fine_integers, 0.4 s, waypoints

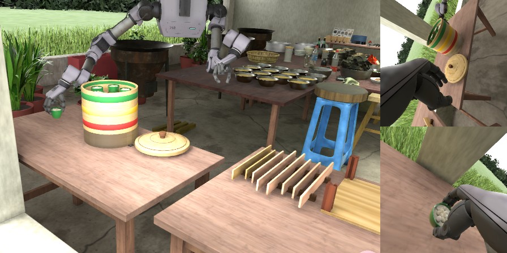R 328 -730 103, 0 -1 -100, 50 -87 1, 53, tips 15 12 125, 23 80 126, 5 79 125, -11 40 60, -27 38 55. L 535 130 321, 35 0 -94, 0 100 -1, 32, tips 15 -23 124, 23 -70 125, 5 -70 126, -11 -40 66, -27 -37 59. Base. Camera 2208 -431 711, -91 22 -35, 21 98 5
32758,-73001,10343,30285,8089,-8,5260,1465,1175,12467,2345,7968,12559,500,7901,12525,-1146,4039,6020,-2722,3805,5520,53518,13017,32098,-59,27837,-76,3224,1492,-2302,12441,2258,-7040,12530,500,-7012,12576,-1133,-4040,6619,-2700,-3741,5940,0,0,0

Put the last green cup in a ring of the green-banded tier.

37947,-69546,18779,30322,8123,-7,3815,1607,3049,12259,2248,6999,12464,500,7029,12339,-1146,4139,5720,-2731,3936,5185,53561,13024,32081,-11,27940,-8,3203,1518,-2345,12429,2273,-7043,12528,500,-6963,12573,-1135,-4039,6629,-2729,-3733,5875,6,10,-1
